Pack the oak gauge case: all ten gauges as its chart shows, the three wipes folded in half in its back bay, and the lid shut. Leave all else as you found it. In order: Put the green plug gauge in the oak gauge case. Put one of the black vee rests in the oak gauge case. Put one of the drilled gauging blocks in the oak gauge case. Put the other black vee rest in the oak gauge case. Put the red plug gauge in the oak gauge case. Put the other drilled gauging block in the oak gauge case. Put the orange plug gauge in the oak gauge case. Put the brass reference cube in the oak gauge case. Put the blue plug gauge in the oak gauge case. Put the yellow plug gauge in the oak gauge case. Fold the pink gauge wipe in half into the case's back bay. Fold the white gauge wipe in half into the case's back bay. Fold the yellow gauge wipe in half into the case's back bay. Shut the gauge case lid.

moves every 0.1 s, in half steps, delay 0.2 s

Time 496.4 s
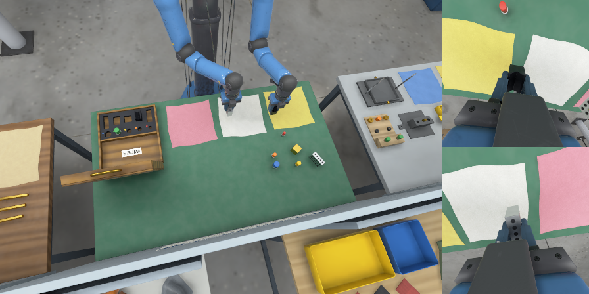C570 R527764402500600500402500479025e474725456 L586765403500600500402500479032e565727476

B490439500
B490439500
B490440501
B490441501
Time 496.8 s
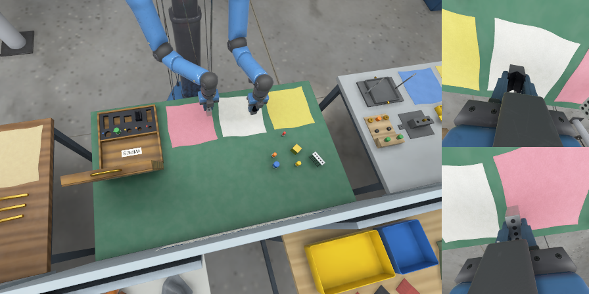C570 R499764401500600500402500479025e447725455 L559765403500600500402500479032e538727475

B491442500
B491444500
B491446500
B492448500
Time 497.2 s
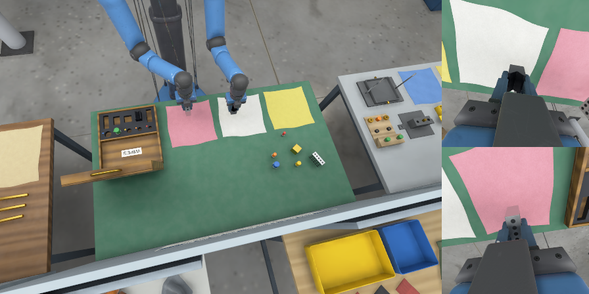C570 R473764401500600500402500479025e420725454 L533764402500600500402500479032e511727475

B492451500
B493454500
B493457500
B494461501
